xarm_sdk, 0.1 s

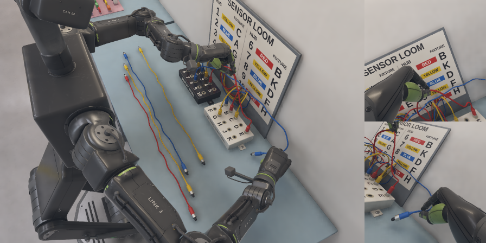R 561 -301 75, 55 41 -73, 66 32 68, 0, tips 16 40 125, 17 54 126, 6 45 62, -10 43 56, -22 42 51. L 522 -44 257, 51 -29 -81, -85 -1 -53, 0, tips 15 -41 125, 16 -53 126, 7 -45 63, -10 -43 56, -22 -42 51. Base. Camera 76 -614 896, 26 55 -79, 91 -42 0
right.set_servo_cartesian([560.9, -300.8, 75.2, 137.1, -5.3, 121.0])
right.set_gripper_position(0)
right.move_thumb(16.3, 39.7, 125.3)
right.move_index(17.3, 54.3, 126.3)
right.move_middle(6.2, 45.3, 62.4)
right.move_ring(-10.5, 42.9, 55.9)
right.move_little(-21.9, 41.6, 51.1)
left.set_servo_cartesian([522.2, -43.9, 257.1, -147.1, -14.2, -98.6])
left.set_gripper_position(0)
left.move_thumb(15.0, -40.8, 125.2)
left.move_index(16.5, -52.6, 126.0)
left.move_middle(6.6, -44.9, 62.6)
left.move_ring(-9.9, -43.3, 55.5)
left.move_little(-21.7, -41.7, 50.7)
base.move(0.0, 0.0, 0.0)

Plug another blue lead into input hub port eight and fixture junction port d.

right.set_servo_cartesian([560.8, -300.5, 75.3, 137.1, -5.4, 121.0])
right.move_thumb(16.4, 58.0, 118.6)
right.move_index(19.3, 37.1, 119.6)
right.move_middle(6.2, 44.5, 63.0)
right.move_ring(-10.6, 42.7, 55.7)
right.move_little(-21.5, 41.5, 51.1)
left.set_servo_cartesian([550.4, -38.6, 249.5, -137.2, -12.6, -101.0])
left.move_thumb(16.8, -57.3, 119.0)
left.move_index(19.3, -36.2, 119.3)
left.move_middle(6.6, -45.0, 62.5)
left.move_ring(-10.0, -43.6, 55.3)
left.move_little(-21.3, -41.7, 50.7)
